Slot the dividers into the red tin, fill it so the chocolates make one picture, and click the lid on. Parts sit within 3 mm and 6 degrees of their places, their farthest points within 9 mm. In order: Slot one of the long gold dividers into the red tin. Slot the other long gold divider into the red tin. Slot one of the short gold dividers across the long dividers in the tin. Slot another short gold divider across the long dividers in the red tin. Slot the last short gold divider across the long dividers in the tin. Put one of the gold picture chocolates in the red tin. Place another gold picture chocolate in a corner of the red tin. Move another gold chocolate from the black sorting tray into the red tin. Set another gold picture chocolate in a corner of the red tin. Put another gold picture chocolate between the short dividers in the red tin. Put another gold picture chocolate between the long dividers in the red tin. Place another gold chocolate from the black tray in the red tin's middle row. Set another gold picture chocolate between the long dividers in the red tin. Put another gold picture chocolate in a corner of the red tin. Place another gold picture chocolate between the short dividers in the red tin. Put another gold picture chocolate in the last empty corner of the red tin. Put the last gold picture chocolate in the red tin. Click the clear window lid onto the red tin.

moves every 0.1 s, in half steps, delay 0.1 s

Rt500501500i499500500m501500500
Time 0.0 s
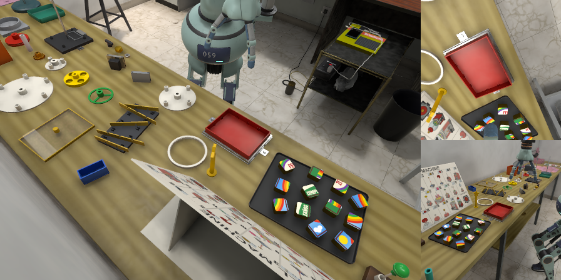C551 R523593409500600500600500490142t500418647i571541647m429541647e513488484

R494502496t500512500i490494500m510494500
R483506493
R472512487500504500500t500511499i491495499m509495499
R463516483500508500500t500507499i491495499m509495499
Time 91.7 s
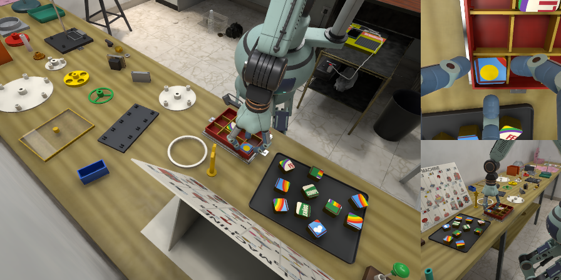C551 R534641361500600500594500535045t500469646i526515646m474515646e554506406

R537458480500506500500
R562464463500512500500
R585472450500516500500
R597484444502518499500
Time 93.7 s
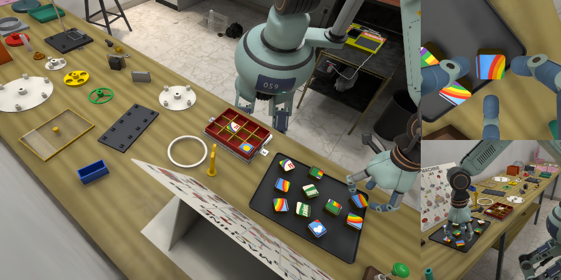C551 R605639321500600500598500478045t500469646i526515646m474515646e587524388

hold
R500504500
R500510500
R500516500
R500522500
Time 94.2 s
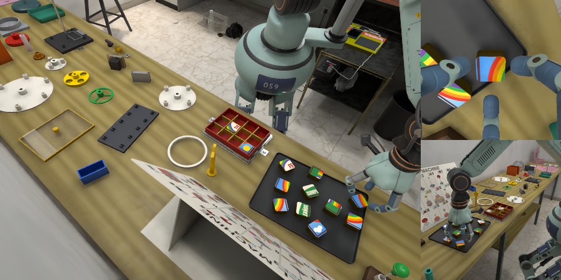C551 R605641321500600500598500478045t500469646i526515646m474515646e587524388

R500524500
R500522500
R500518500
R500512500
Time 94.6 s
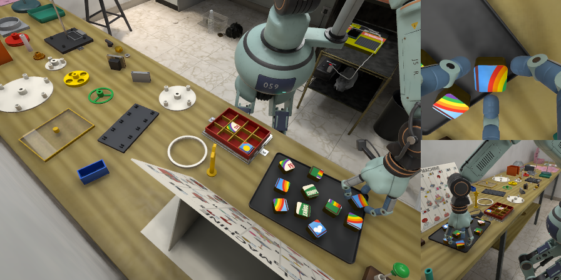C551 R605646321500600500598500478045t500469646i526515646m474515646e587527386

hold
hold
R500500500t500504500i496498500m503498500
hold
Ri496498500m503498500
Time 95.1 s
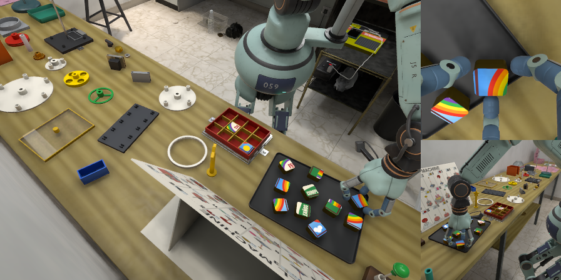C551 R605647321500600500598500478044t500470646i526515646m474515646e587528386

Rt500504500i496498500m503498500
Ri496498500m504498500
Rt500501500i499499500m501499500
Rt500503499i495497498m505497498
Rt500505498i492495496m508495496
hold
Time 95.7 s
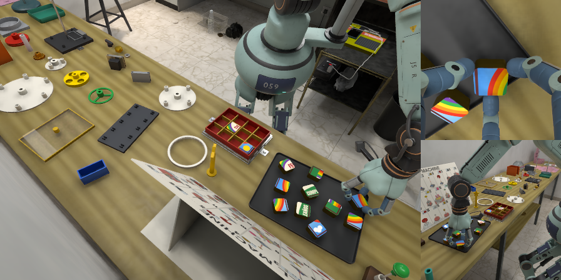C551 R605647321500600500598500478037t500473647i523513647m477513647e587528386

Rt500507498i491495497m509495497
hold
hold
R500488500
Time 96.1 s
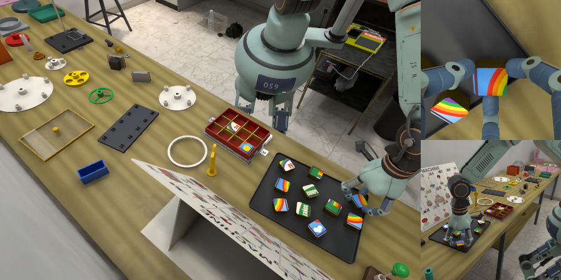C551 R605647321500600500598500478035t500474646i522512646m478513646e587528386

R498474501
R495458503
R485448510
R460448524500496500500
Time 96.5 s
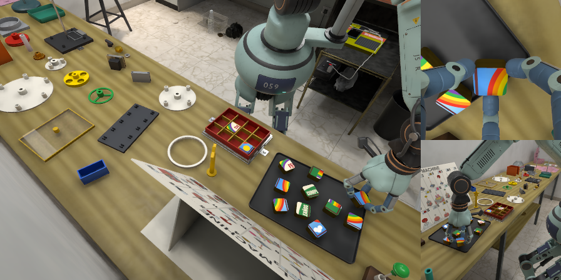C551 R604641321500600500598500478035t500474646i522512647m478513646e587525388

R437458539501492502500
R416470552501488502500
R406480559500484500500
R401490561500482500500
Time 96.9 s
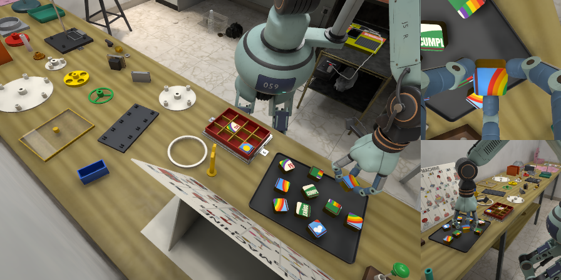C551 R592632329500600500599500484035t500474646i522513647m478513646e580514395

R399496562503480501500
R399498562503480501500
R399498562501482502500
R401500561501482502500
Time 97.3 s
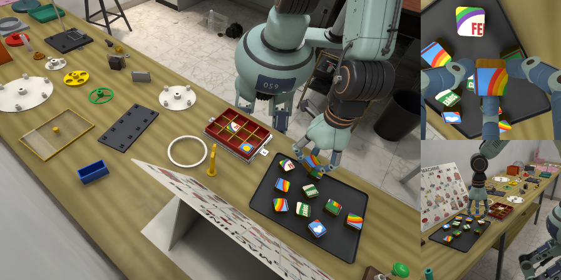C551 R570631342500600500600500498035t500474646i522513647m478513646e570506403

R403500560500482500500
R398500560500482500500
R398500560501482502500
R401504561501482502500
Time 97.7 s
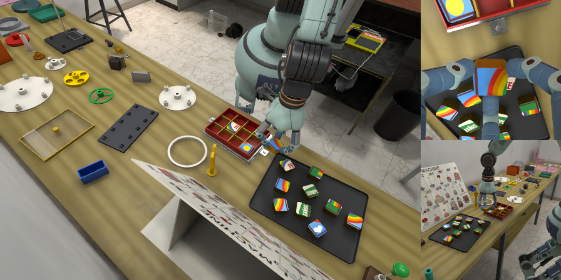C551 R548631355501600499599499512035t500474646i522513647m478513646e562501410

R404504559501482502500
R412506553501482502500
R424512545501480502500
R443518534501482502500
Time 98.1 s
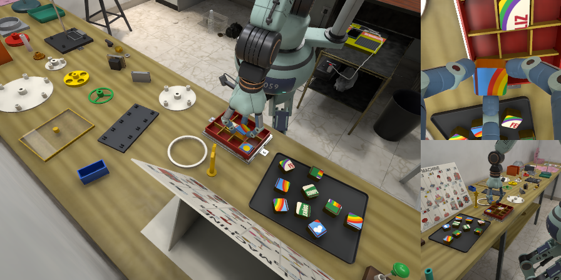C551 R527632368501600500597499525035t500474646i522512647m478513646e554500415

R460522524501486502500
R479524512501490502500
R493520503
R500510500
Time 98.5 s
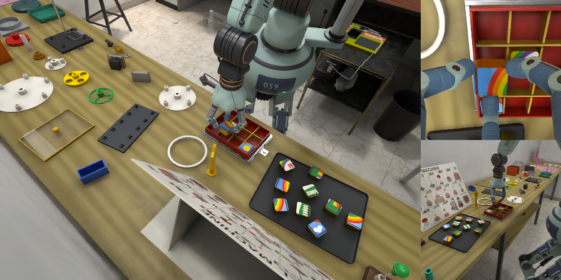C551 R517636374500600500593500536035t500474646i522512647m478513646e548502414

hold
hold
R502504499
R502506499
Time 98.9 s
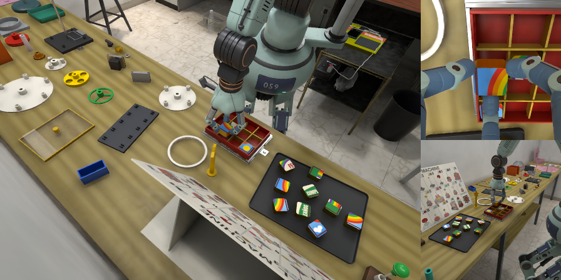C551 R517637374500600500593500536035t500474646i522513647m478513646e548503413

R503510501
R503512501500498500500
R502514499
R500514500
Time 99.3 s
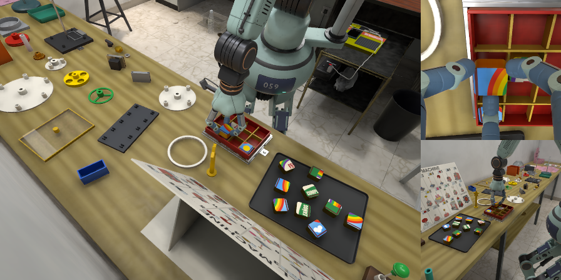C551 R518640374500600500593500536035t500474646i522513647m478513646e547504412

R500512500
R500508500t500505498i494496497m506497498
Rt500502499i498499499m502499499
Rt500499500i501501500m499501500
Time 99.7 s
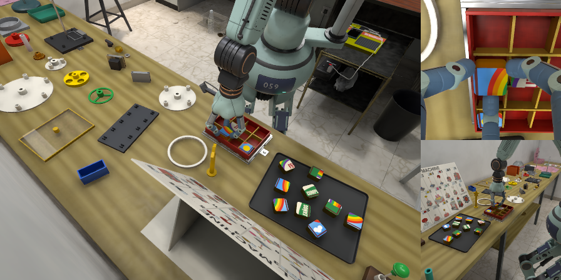C551 R518642374500600500593500537035t500474646i522512647m478513646e546505410

R500500500t500497500i503502500m497501500
Rt500496500i503502500m497502500
hold
Ri503501500
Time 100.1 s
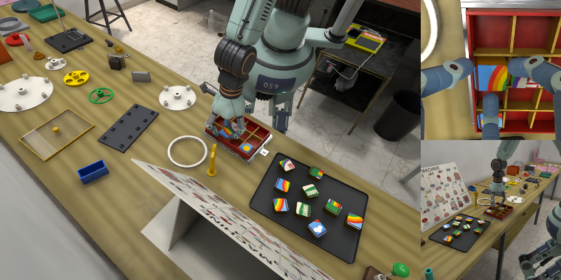C551 R518642374500600500593500537041t500471646i524514647m475514647e546505410

Ri502501500
Rm499500500
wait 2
R500486500
R503472496
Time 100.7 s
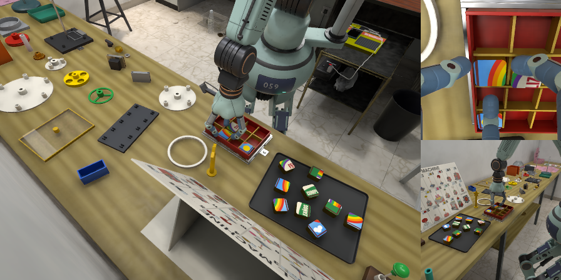C551 R518642374500600500593500537046t500470646i527515647m473515647e546505410

R517460485500502500500
R536454469500504500500
R562462448500508500500
R582474427500512500500
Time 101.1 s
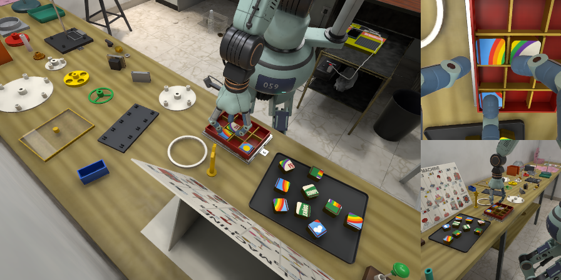C551 R522634370500600500594500535046t500470646i527515647m473515647e551501414

R592490418499512498500
R592496414499514498500
R587500409499514498500
R582500403499514498500
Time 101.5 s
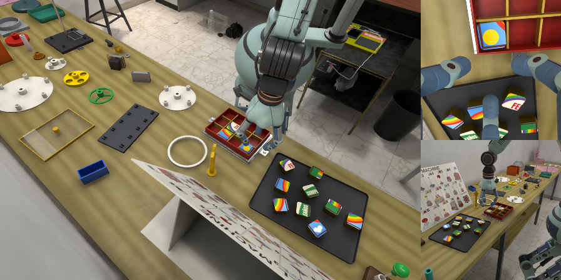C551 R541631353499600500596501526046t500469646i527515647m473515647e559503409

R577502396499514498500
R569502394499512498500
R561500391499512498500
R554502387499514498500
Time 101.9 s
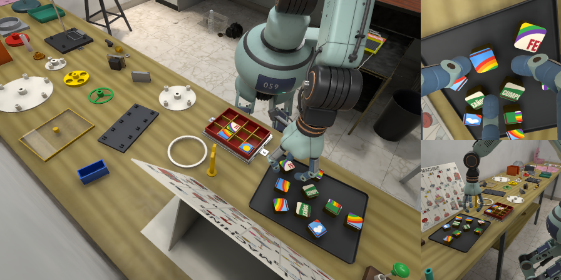C551 R557631331500600500599500517046t500469646i527515647m473515647e565512398

R548508392500514500500
R543516404498514501500
R530526428497512499500
R519532453497512499500
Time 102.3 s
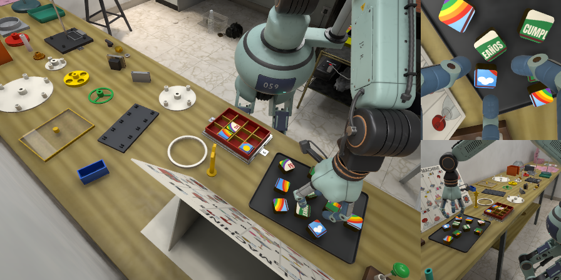C551 R569632308499600501600501506046t500469646i527515647m473515647e570528385

R508530476497508499500
R503524492497504499500
R500514500
hold
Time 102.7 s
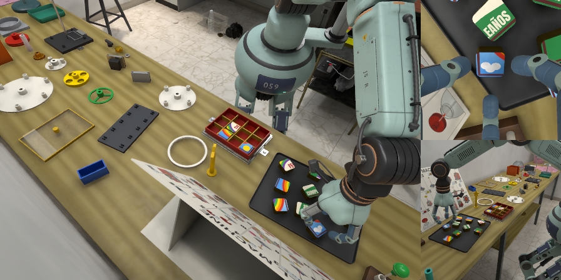C551 R571639302500600500600500500046t500469646i527515647m473515647e571537380

hold
hold
R498504501
R498508501
R498516501
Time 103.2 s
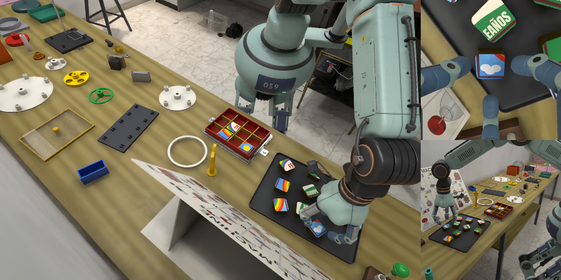C551 R571639302500600500600500500046t500469646i527515647m473515647e571537380

R498522501
R500524500
R500524500
R499518498
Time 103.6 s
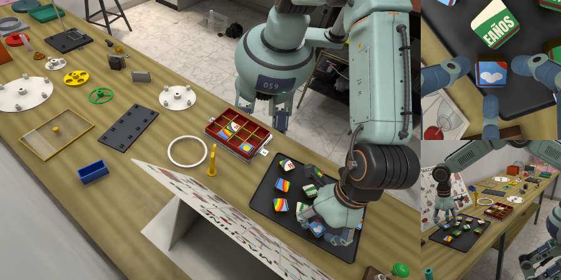C551 R571644302500600500600500500046t500469646i527515647m473515647e571539379

R499512498
R500506500
hold
hold
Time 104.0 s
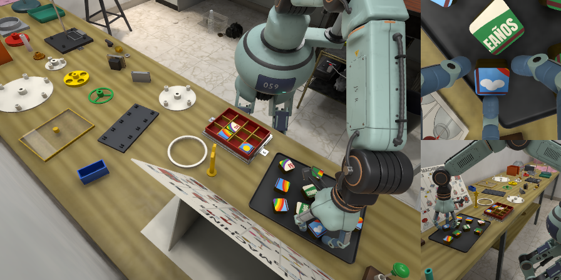C551 R571647302500600500600500500046t500469646i527515647m473515647e571541378

Rt500505500i495497500m504498500
hold
Rt500505500m504498500
Rt500505500i495497500m505498500
Rt500501499i498499499m502499499
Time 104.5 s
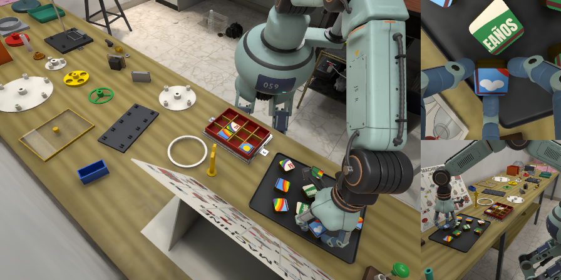C551 R571647302500600500600500500038t500474647i523513647m476514647e571540378

Rt500504498i493496497m506496497
Rt500506497i490495495m509495496
Ri491495496
Rm508496497
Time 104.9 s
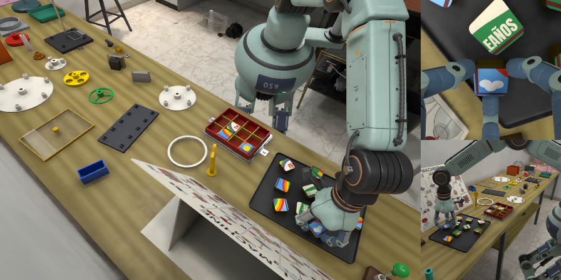C551 R571647302500600500600500500035t500475646i522513646m477513646e571540378

hold
hold
R500488500
R499472503
R495452509
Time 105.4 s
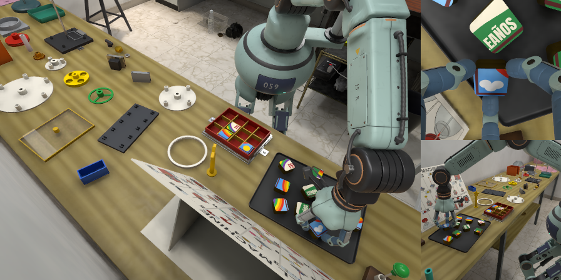C551 R571645302500600500600500500035t500475646i522513646m477513646e571540378

R490438520500504500500
R476444552500514500500
R461456581500524500500
R449472602502532499500
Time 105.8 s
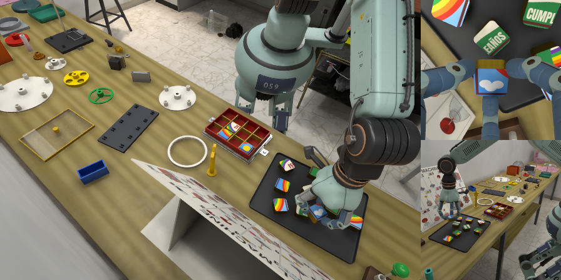C551 R567633310500600499600500492035t500475646i522513646m477513646e570529384

R445488611503538501500
R440496611503540501500
R436500611502542499500
R430500607502542499500
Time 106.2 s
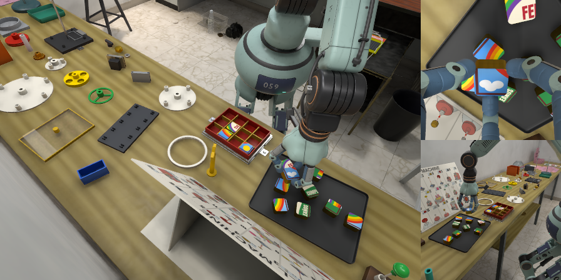C551 R555631334500600499594500465035t500475646i522513646m477513646e565512397

R425500603503540501500
R421500598503540501500
R415500595501542502500
R409500588501540502500
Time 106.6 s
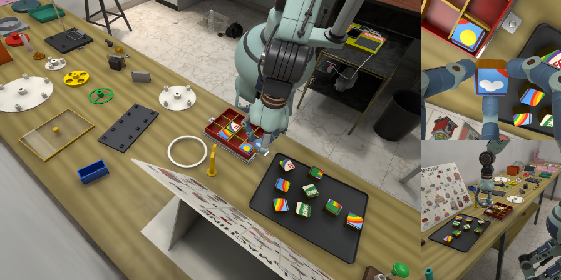C551 R538631356500600499578499438035t500475646i522513646m477513646e559503409

R408502585503540501500
R412506576502540499500
R421510567500540500500i493495497
R438518552501538502500
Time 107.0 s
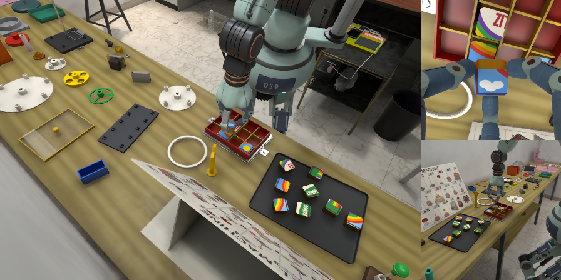C551 R518632374501600499556499417035t500475646i522513646m477513646e551500416

R458524538503534501500
R478526519503524501500
R492522506501512502500
R497512499
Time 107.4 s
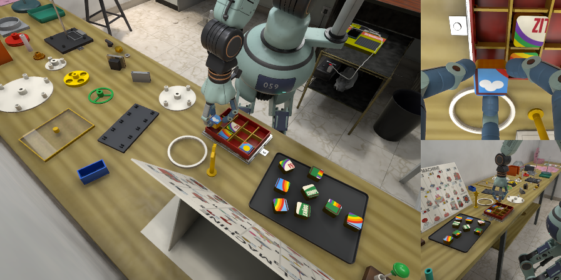C551 R510637381500600500536500407035t500475646i522512646m477513646e545502416

hold
hold
R502500499
hold
R500502500
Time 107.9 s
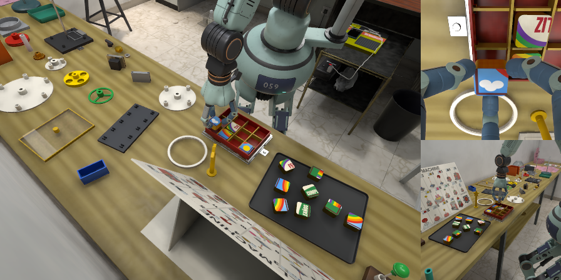C551 R510638380500600500536500407035t500475646i522512646m477513646e544502415

R500506500
R500510500
R500514500500498500500
R500514500
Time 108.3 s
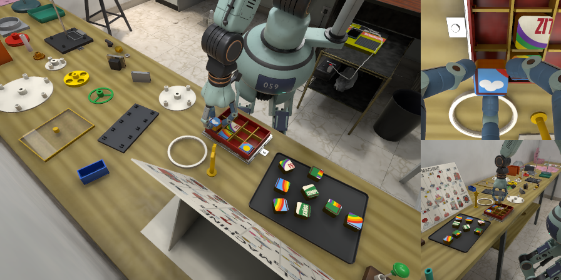C551 R510639380500600500536500407035t500475646i522512646m477513646e544503415

R500514500
R500512500
R500508500t500505499i494497498m506497498
Rt500502499i498499499m502499499
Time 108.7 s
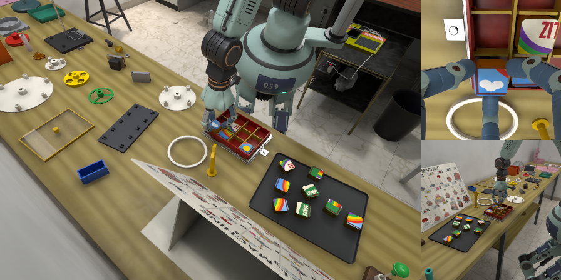C551 R510642380500600500537500407035t500475646i522512646m477513646e543505413

Rt500499500i501501500m499501500
Rt500497500i503501500m497502500
Rt500496500i503501500
Rm498501500
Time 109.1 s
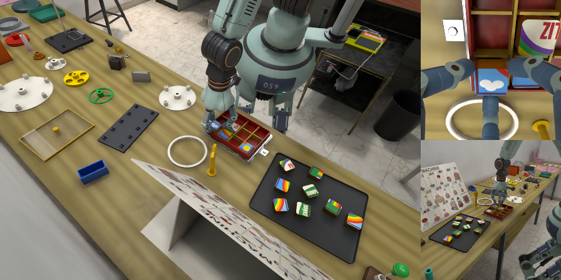C551 R510642380500600500537500407039t500473646i524513646m476514646e542505413

Ri502501500
Rt500499500i501501500m499501500
Ri501501500
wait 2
R500488500
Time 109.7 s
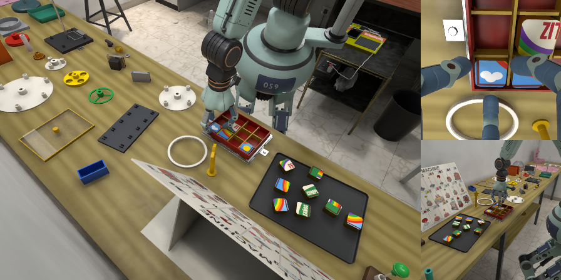C551 R510642380500600500537500407045t500470646i527515646m473515646e542505413

R504474498
R514460493500502500500
R530454483500504500500t500499500
R557460466500508500500
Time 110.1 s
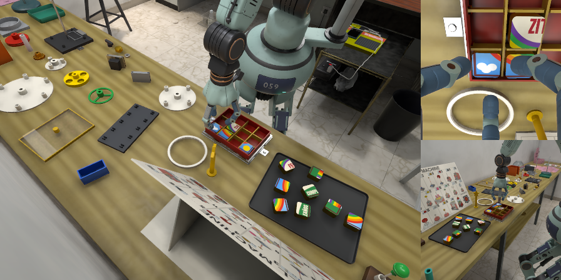C551 R512636379500600500536500407045t500470646i527515646m473515646e545502415

R580474450500512500500
R591488436500514500500
R595496430501514497500
R588500420501514497500
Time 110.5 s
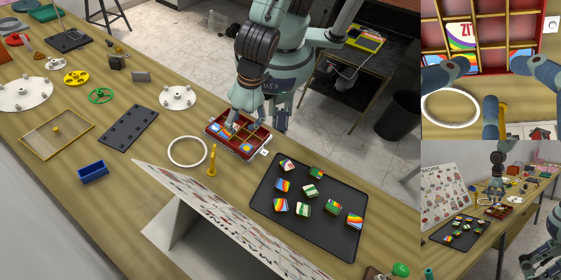C551 R530631368499600500527500404046t500469646i527515646m473515646e555499416

R579500411499516498500
R568502403499514498500
R559504401499514498500
R549508403499514498500
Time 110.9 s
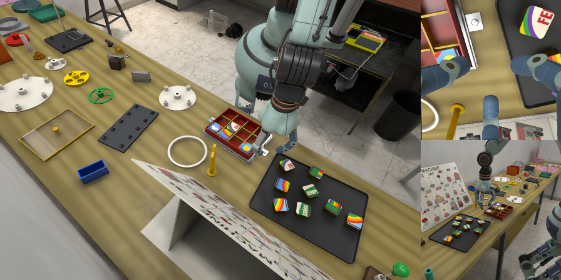C551 R547631348500600501517501401046t500469646i527515646m473515646e561503407

R540514416497514499500
R528526438497514499500
R518536463500512500500
R507532481500510500500
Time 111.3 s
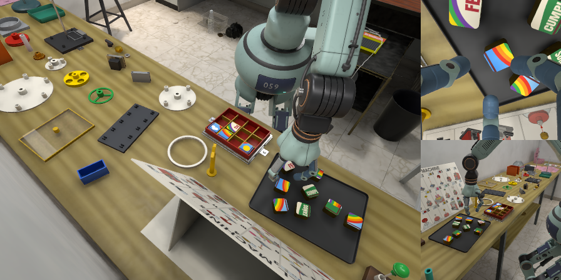C551 R555635332500600501506501400046t500469646i527515646m473515646e564513397

R502522495497506499500
R498512501
hold
R500500500
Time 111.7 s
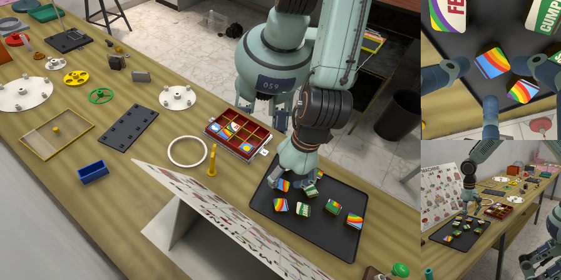C551 R555639331500600500502500400046t500469646i527515646m473515646e564516393

hold
hold
R500504500
R500508500
R501516502
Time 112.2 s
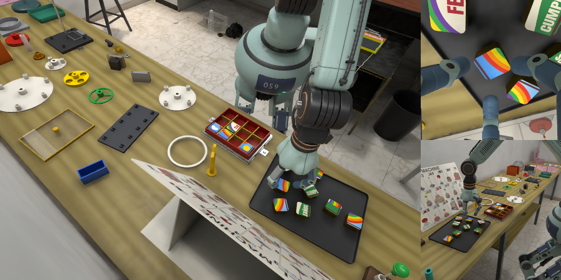C551 R555640331500600500502500400046t500469646i527515646m473515646e564516393

R501522502
R500524500
R500524500
R500518500
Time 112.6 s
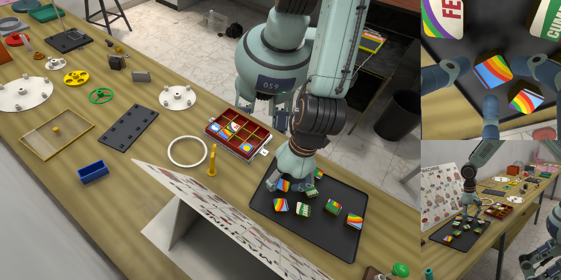C551 R555644331500600500502500400046t500469646i527515646m473515646e563519392

R500512500
hold
hold
Rt500504500i496498500m504498500
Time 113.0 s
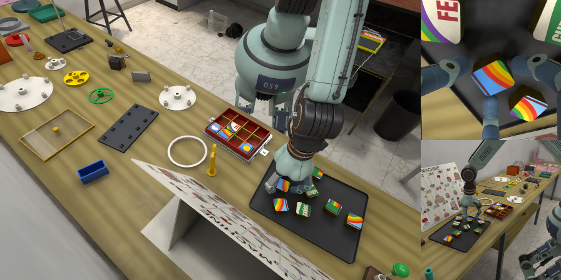C551 R555647331500600500502500400046t500469646i527515646m473515646e563520390

hold
Rt500504500i496498500
Rt500504500i496498500m504498500
Rt500504500i496498500m504498500
Rt500501500i498499500m501499500
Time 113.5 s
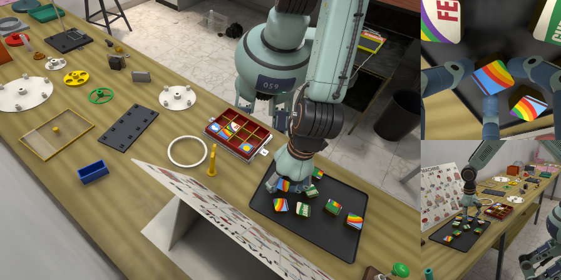C551 R555647331500600500502500400037t500474647i523513647m477513647e563520390

Rt500503498i494497497m505497497
Rt500506498i491495496m508495496
hold
Rt500506498i493496497
hold
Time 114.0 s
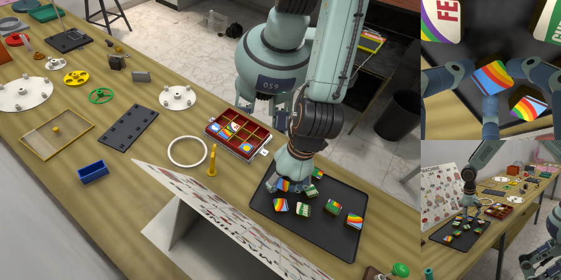C551 R555647331500600500502500400035t500474646i522512646m478513646e563520390

hold
R500490500
R500476500
R497458504500496500500
R492444511500492500500
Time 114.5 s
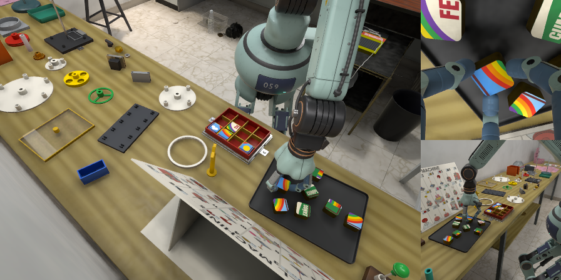C551 R555644331500600500502500400035t500474646i522512646m478513646e563519391

R476444529500472500500
R460454550500452500500
R444470567500440500500
R433482581501432502500
